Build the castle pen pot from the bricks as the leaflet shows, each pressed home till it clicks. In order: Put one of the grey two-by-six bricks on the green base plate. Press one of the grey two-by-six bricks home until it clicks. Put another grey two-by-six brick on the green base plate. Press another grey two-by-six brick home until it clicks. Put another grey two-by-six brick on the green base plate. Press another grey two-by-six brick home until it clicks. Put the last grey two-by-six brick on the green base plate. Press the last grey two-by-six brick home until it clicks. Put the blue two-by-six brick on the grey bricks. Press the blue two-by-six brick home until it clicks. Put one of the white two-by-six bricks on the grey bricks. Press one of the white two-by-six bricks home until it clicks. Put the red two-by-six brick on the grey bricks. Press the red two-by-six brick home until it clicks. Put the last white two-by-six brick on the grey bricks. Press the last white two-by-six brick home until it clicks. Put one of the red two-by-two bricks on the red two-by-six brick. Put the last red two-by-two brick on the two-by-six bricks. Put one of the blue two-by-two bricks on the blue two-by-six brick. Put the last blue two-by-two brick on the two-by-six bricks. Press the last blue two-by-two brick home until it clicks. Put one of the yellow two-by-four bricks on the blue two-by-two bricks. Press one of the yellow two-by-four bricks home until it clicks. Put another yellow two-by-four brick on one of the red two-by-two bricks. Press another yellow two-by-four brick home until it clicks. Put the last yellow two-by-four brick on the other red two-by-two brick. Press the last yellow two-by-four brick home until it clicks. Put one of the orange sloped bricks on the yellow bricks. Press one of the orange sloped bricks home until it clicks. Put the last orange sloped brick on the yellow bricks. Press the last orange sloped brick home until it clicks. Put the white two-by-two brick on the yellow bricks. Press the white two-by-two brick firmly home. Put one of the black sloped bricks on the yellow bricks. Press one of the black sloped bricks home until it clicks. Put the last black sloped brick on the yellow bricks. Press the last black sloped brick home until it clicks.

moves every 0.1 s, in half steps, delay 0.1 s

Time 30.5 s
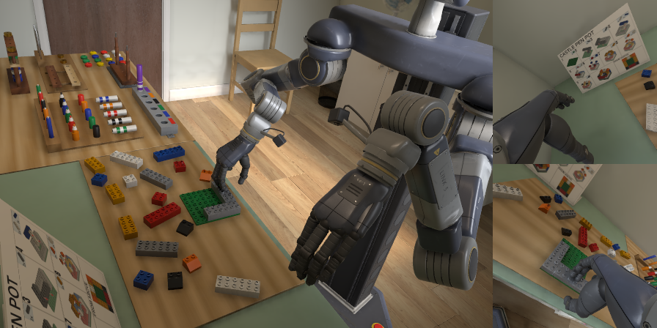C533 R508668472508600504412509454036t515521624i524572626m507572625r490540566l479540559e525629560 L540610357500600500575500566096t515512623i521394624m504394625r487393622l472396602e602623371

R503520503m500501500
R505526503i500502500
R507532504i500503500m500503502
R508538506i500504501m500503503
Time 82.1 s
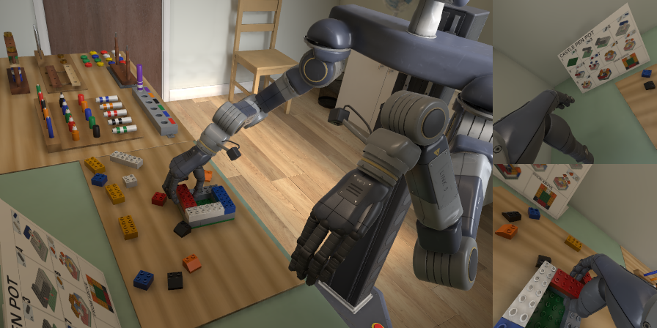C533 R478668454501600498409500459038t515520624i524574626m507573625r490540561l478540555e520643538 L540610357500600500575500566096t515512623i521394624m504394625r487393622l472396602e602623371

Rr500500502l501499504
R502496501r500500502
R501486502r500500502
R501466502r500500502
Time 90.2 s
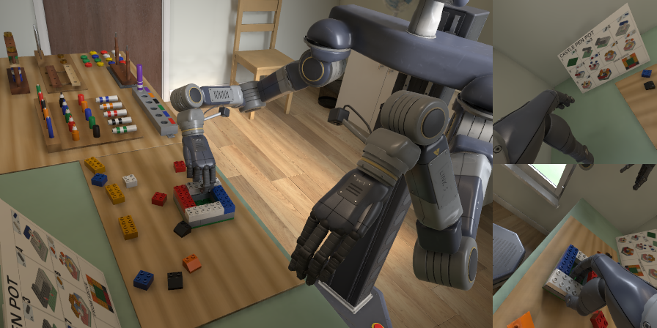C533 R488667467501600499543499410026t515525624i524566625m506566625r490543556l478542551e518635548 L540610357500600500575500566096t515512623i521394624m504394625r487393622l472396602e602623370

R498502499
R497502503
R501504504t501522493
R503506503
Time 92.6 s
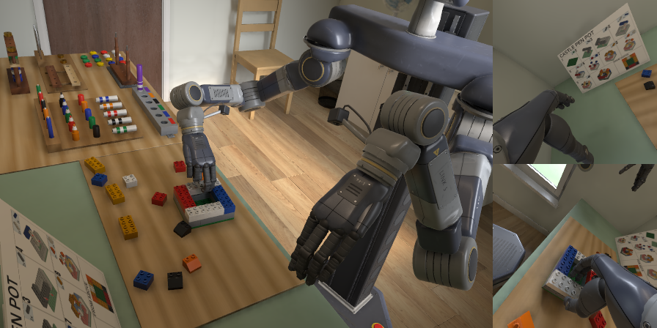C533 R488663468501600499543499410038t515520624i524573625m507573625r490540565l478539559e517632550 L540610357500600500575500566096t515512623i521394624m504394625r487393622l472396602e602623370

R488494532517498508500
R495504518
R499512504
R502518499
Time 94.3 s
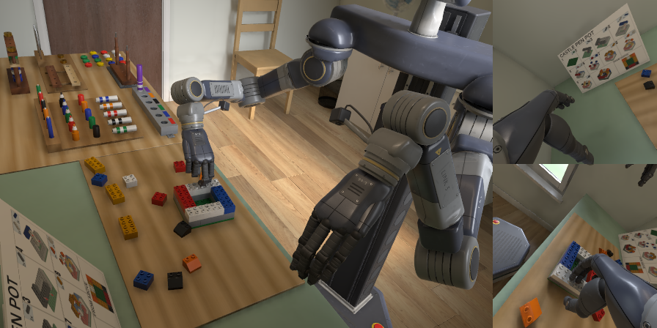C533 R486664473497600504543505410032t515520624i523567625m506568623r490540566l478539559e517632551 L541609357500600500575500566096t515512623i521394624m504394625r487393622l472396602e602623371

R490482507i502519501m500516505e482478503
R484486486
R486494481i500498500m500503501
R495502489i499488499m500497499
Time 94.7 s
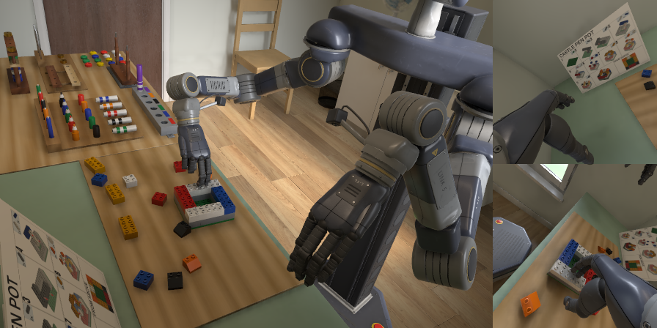C533 R482662472497600507543508410050t515520624i525587626m507584629r490540566l478539559e513628549 L540610357501600500575500566096t515512623i521394624m504394625r487393622l472396602e602623370

R499510498i499487499m500495498
R500518500i499492499m499495498
R501522502m499496498
R501526504m499498499
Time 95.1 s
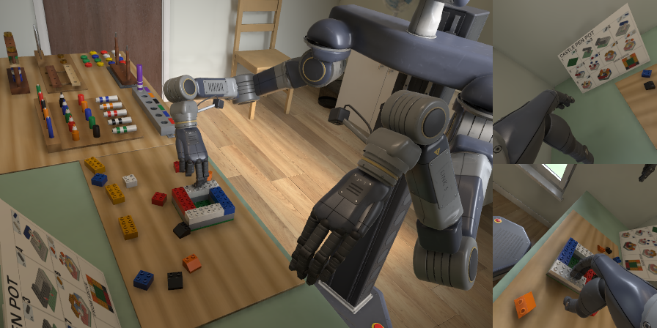C533 R482664471497600507543508410039t515520624i524574625m507575626r490540566l478539559e513630549 L541609357500600500575500566096t515512623i521394624m504394625r487393622l472396602e602623370

R499530504
R496538507m500500501
R496540507
R499538504i500503502
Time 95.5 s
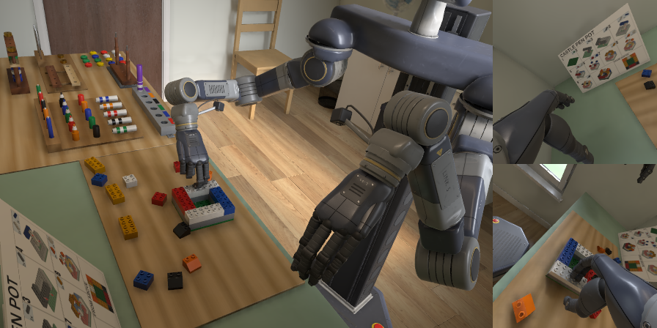C533 R483665471497600504543505410035t515520624i524570623m506571624r490540566l478539559e514631548 L541609357500600500575500566096t515512623i521394624m504394625r487393622l472396602e602623371

R499538502i500504503m500504503
Ri500506503
Ri500509504m500508504
Ri501510504m500510504
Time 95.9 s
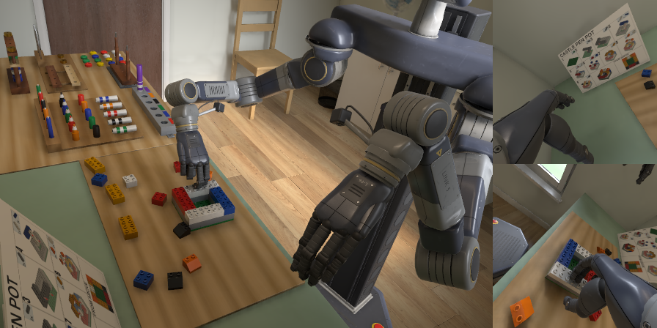C533 R483665470498600504543505410032t515520624i523567623m506568623r490540566l478539559e514631548 L541610357500600500575500566096t515512623i521394624m504394625r487393622l472396602e602623371

Ri501512504m501511504
R493522512i501513504m501512504
R491494519i501514504m501512504e493482510
R485478529507502502500t500497500i501516502m500514502
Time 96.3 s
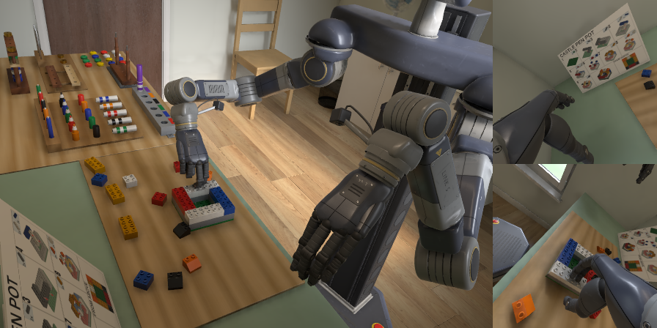C533 R482664472498600506543507410041t515520624i524577627m507577627r490540566l478539559e513629549 L540610357500600500575500566096t515512623i521394624m504394625r487393622l472396602e602623371

R481472543501504502500i500508499m500509500
R474478561496506501500i500497498
R467494580496508499500i499493498m500495498
R463510583493508498500m500492498
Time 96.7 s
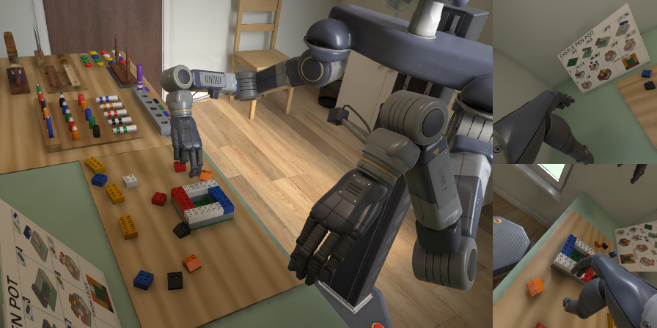C533 R476660485498600505539505408049t515518624i524579626m507584627r490540566l478539559e517628554 L540609357500600500575500566096t515512623i521394624m504394625r487393622l472396602e602623370

R464520577493508496500i500497500e522498521
R470524563495506497500
R481526543498504499500
R492522523m500499500
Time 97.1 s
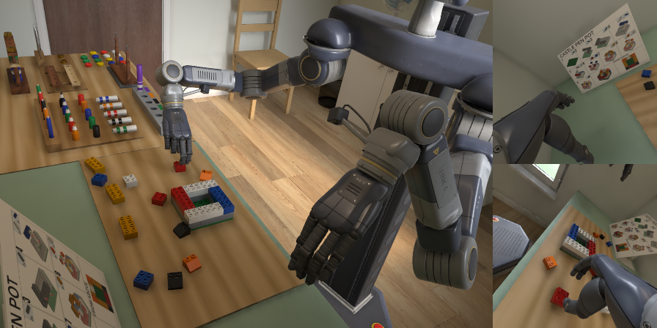C533 R469665498501600500535499406045t515517624i524577626m507577625r490540566l478539559e521628558 L540609357500600500575500566096t515512623i521394624m504394625r487393622l472396602e602623371

R499510511
hold
R502498499
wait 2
R502508499
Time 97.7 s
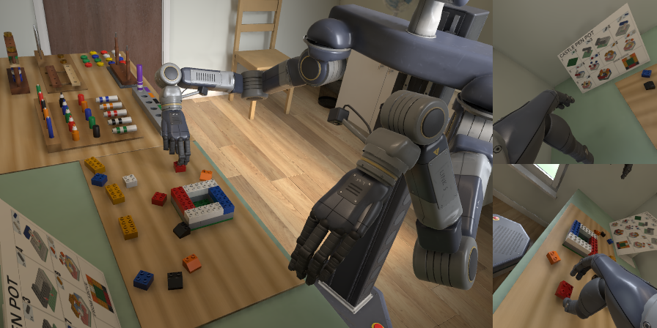C533 R468667500501600500535500406044t515517624i524576626m507577625r490540566l478539559e521629558 L540610357500600500575500566096t515512623i521394624m504394625r487393622l472396602e602623371

R501520498501498502500
R501528498
R502530499t500504500i500495500m500496500
R502522501i500494500m500495500
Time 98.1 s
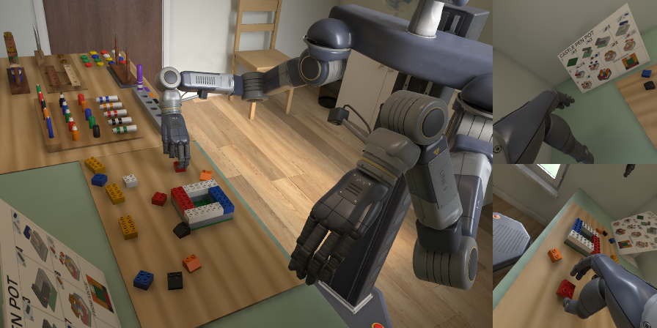C533 R468671499500600500536500407044t515517624i524576626m507576625r490540566l478539559e522631556 L540610357500600500575500566096t515512623i521394624m504394625r487393622l472396602e602623371

R502512499t500508500i500494500m500492500
R502506499t500509500i500494500m500495500
Rt500503500i500494500m500495500
Rt500499500i500497500m499500500
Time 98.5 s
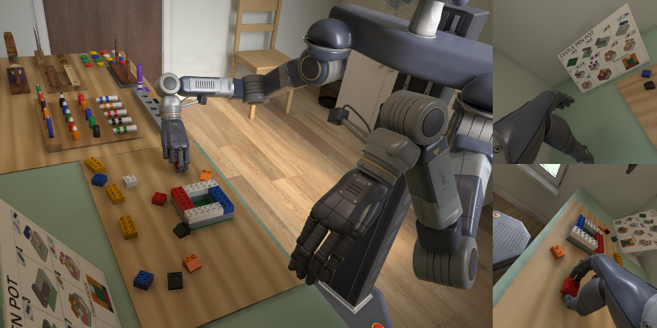C533 R468674499500600500536500407029t515525624i524569626m507569625r490540566l478539559e522631556 L540610357500600500575500566096t515512623i521394624m504394625r487393622l472396602e602623371

R503494497t501511497i499493498m499494498r500500499l501500499
R505476480500498500500t502526492i498488496m499489496r500500497l501500497
R507454459498496501500t504535487i498484494m500485494e476482496
R510446433500494500500i498484494m500485494r500500497l501500497
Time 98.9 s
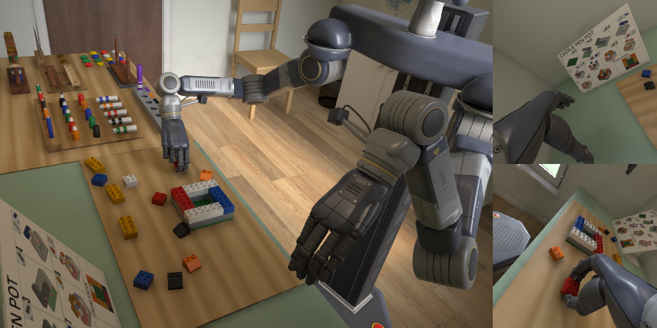C533 R468671496500600500536500407026t515526624i524567625m506567625r490540564l479539557e520630556 L540610357500600500575500566096t515512623i521394624m504394625r487393622l472396602e602623371

R511446416500492500500i498482494m500484493r500500497
R513450407500490500500t503532488i497483495m499484494l501501498
R514456404500490500500t503530489i497484495m499485494r500500497l500500498
R513464407500492500500t503528490i498485496m499486495l500500498e450478454
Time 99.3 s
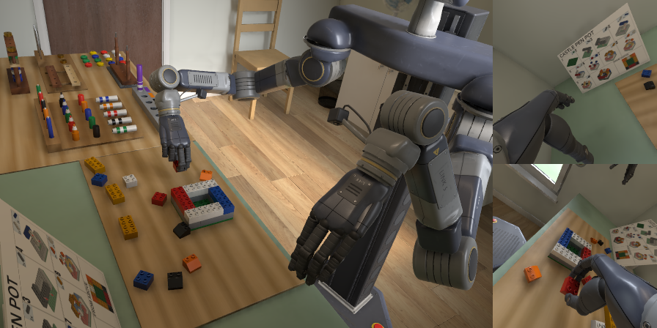C533 R470660477500600500543500410026t515526624i524567625m506567625r490540560l479540555e509626547 L540610357500600500575500566096t515512623i521394624m504394625r487393622l472396602e602623370

R513472413498492501500t503525491i498486496m500488495r500501497l500500498e456478454
R510486433498494501500t502524492i498487496m500489496l500501498
R507500452498496501500t502522493i498488496
R506502476t502521494i499489497m499490497r499501499l500501499
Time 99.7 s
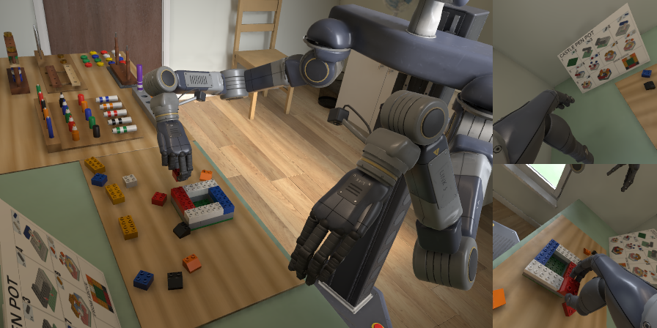C533 R472655460500600500547500412026t515526624i524567625m507567625r491541557l479540552e502623539 L540610357500600500575500566096t515512623i521394624m504394625r487393622l472396602e602623371

Rt502520494l500501499
Rr499501499
Rr500501499
R500502500t502522493i498488497m500489496r500502499
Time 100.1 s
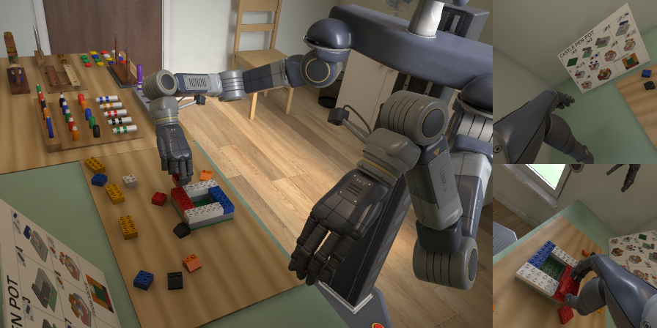C533 R473655458500600500548500412026t515526624i524567625m506567625r490542556l478541551e502623538 L540610357500600500575500566096t515512623i521394624m504394625r487393622l472396602e602623371

R501514502t502523493
R499526504
R499528504
R502524501
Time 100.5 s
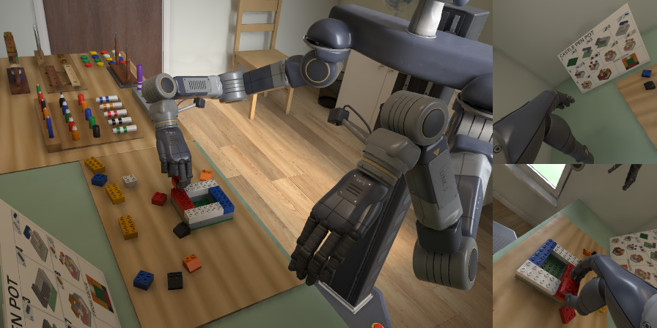C533 R472659459500600499548499412026t515526624i524567626m507567625r490543556l478541551e503625538 L540610357500600500575500566096t515512623i521394624m504394625r487393622l472396602e602623371

R504514501
R506504498
R501500498
R499500498
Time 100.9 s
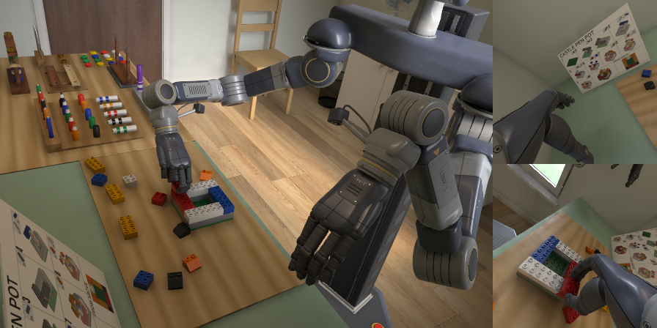C533 R473662459500600500548500412026t515526624i524567626m507567625r490543556l478541551e504626538 L540610357500600500575500566096t515512623i521394624m504394625r487393622l472396602e602623371

R498500501
R499500502
R501502504
R504504505t503526491i498486495m499487495
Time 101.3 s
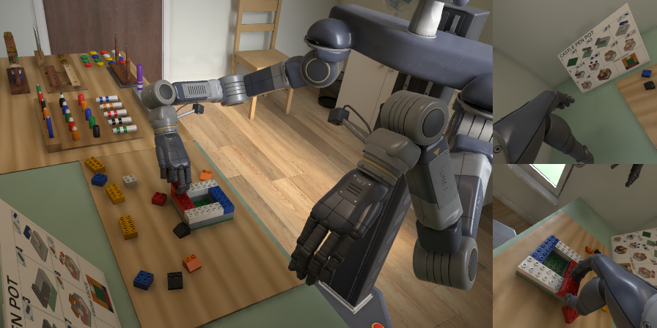C533 R472662459500600499548499412026t516526624i524567626m507567625r490543556l478541551e504626538 L540610357500600500575500566096t515512623i521394624m504394625r487393622l472396602e602623371

R503508503t504532487i498483494m499484493
R502514501t504533487i498482494
R502518499
R502520501t504533487
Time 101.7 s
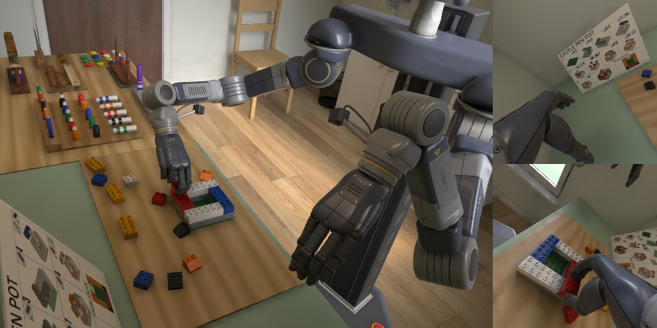C533 R472663459500600499548499412025t516526624i524567625m507567625r490543556l478541551e504627538 L541610357500600500575500566096t515512623i521394624m504394625r487393622l472396602e602623371

R502516501
hold
R502516501
hold
Rt502526491i498486496m499488496
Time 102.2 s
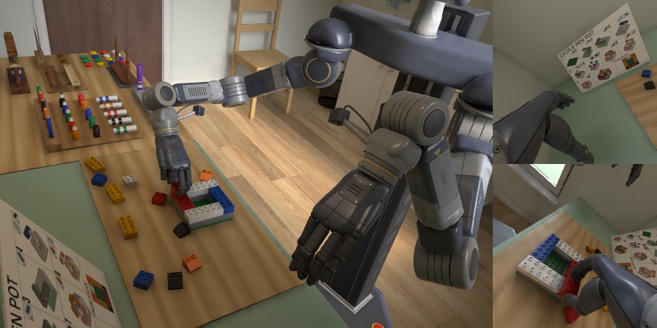C533 R472663459500600499548499412026t515526624i524567625m507567625r490543556l478541551e504627538 L541610357500600500575500566096t515512623i521394624m504394625r487393622l472396602e602623371

R502514501t501509498i499495499m500496499
R502510501t500499500i500501500m500501500
R502506501t500498500i500502500m500502500e497494503
R502502501t500498500i500504500m500503500e497494503
R503498503t500497500i500505501m500504500
R502494501t500492500i500510500m500508500r500498504l500500503
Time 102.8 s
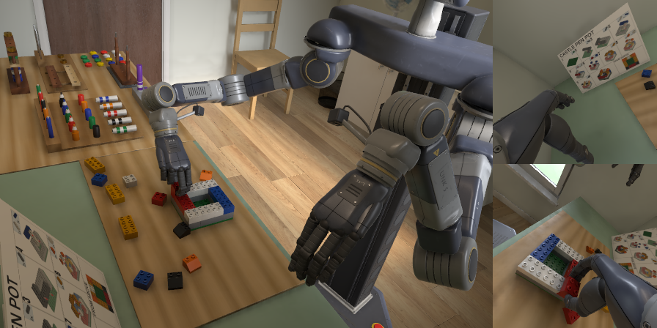C533 R472663459500600499548499412032t515522624i524569625m507570625r490543556l478541551e504626538 L540610357500600500575500566096t515512623i521394624m504394625r487393622l472396602e602623370

R498474501501506502500t500494500i500510500m500506500r500499503l500499503
R494454500501514502500i500506500r500498507l501498506
R482458501500534500500i500501500r500499504
R469474500500552500500i500498500r500500504l500500503
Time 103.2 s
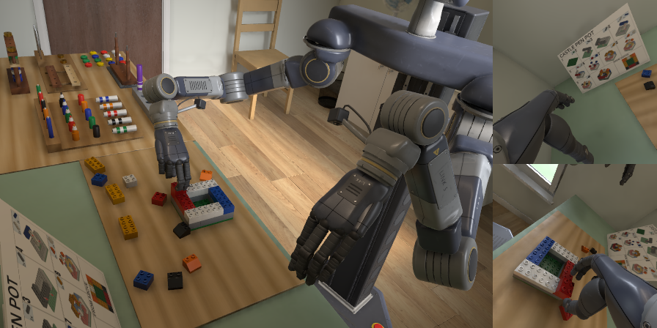C533 R470656459500600500535500407046t515517624i524578625m507576625r490541562l479539557e504624540 L540610357500600500575500566096t515512623i521394624m504394625r487393622l472396602e602623370

R461488501500566500500r500500502l500500502e512502520
R459496501500570500500r500500502l500500502e514502519
R467506501500558500500e513508511
R477514500500542500500r500499501e511512503
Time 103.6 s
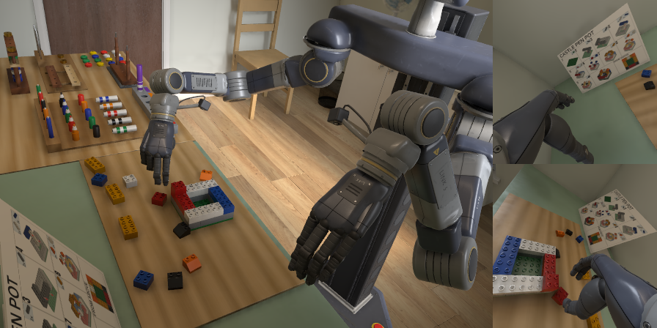C533 R461656459500600500488500401045t515516624i524577625m507576625r490541565l478539559e506625544 L540609357500600500575500566096t515512623i521394624m504394625r487393622l472396602e602623371

R490510501501522502500r500499501e507508502
R498502501
hold
R502498499500500500500
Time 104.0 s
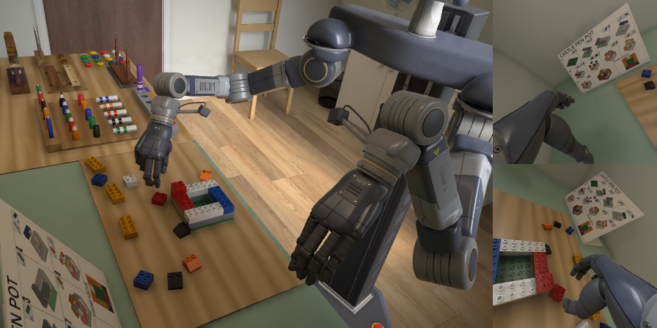C533 R459657459500600500478500402045t515516624i524577625m507576625r490540566l478539559e507626544 L540610357500600500575500566096t515512623i521394624m504394625r487393622l472396602e602623371

hold
R502500501
R504508501
R504518501498498499500
R504528501
R502536501
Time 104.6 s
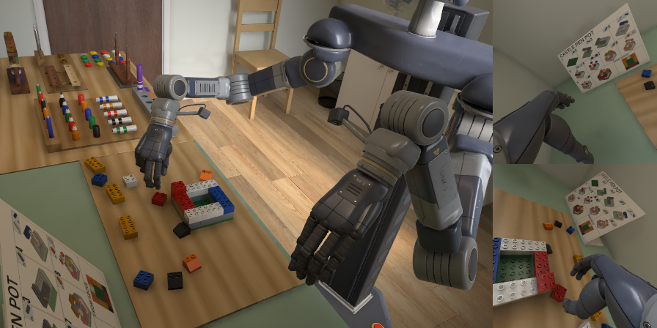C533 R460660459500600499479500402045t515516624i524577625m507576625r490540566l478539559e509629544 L540610357500600500575500566096t515512623i521394624m504394625r487393622l472396602e602623371

R502538499
R502538499
R502536501
R502534501t500504500i499496500m500497500e506510498
